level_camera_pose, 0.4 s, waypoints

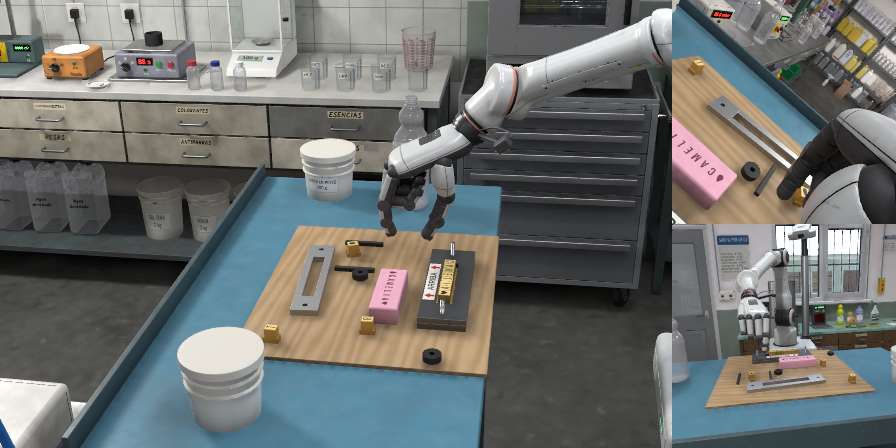R 105 705 1473, -13 99 0, -99 -13 2, 24, tips 21 34 176, 22 98 178, 9 62 105, -14 57 94, -30 55 84. Base. Camera 795, -2 43 90, 100 4 0
R526676618487599500401487502024t500500500i500500500m500500500r500500500l500500500 B500500500

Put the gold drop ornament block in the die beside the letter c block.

R504682633495598518401498484024i499501500l500500499
